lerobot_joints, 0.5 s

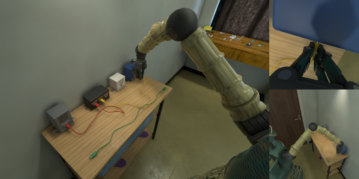R joints 138 24 -62 94 35 -52 -38, 446 -852 851, -1 1 -100, -73 -68 0, 10. Torso joints 485. Base. Camera 668 58 1511, -15 -74 -65, -99 16 5
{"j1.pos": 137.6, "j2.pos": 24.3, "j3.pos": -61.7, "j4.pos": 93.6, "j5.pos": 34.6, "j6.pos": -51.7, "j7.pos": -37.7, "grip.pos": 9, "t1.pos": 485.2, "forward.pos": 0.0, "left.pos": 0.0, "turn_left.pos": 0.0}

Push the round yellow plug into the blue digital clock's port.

{"j1.pos": 136.7, "j2.pos": 25.2, "j3.pos": -61.3, "j4.pos": 90.9, "j5.pos": 34.4, "j6.pos": -52.8, "j7.pos": -36.7, "grip.pos": 0, "t1.pos": 485.2, "forward.pos": 0.1, "left.pos": 0.0, "turn_left.pos": 0.0}
